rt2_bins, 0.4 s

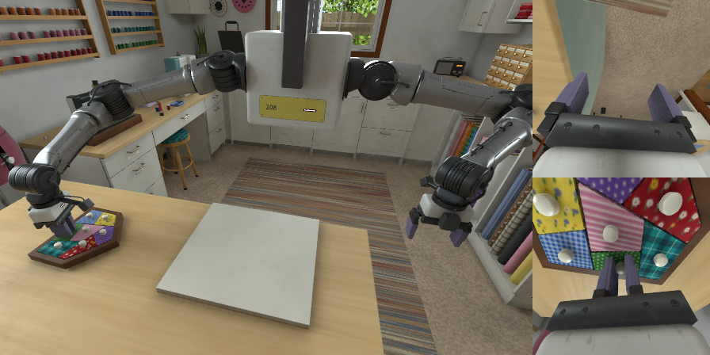R 500 -567 880, -1 1 -100, 93 38 0, 15. L 320 412 938, 0 0 -100, 0 100 0, 94. Base. Camera 873 116 1398, -82 -20 -54, -25 97 1

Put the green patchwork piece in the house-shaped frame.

0 128 128 128 128 128 128 175 128 128 128 128 128 128 0 128 128 128
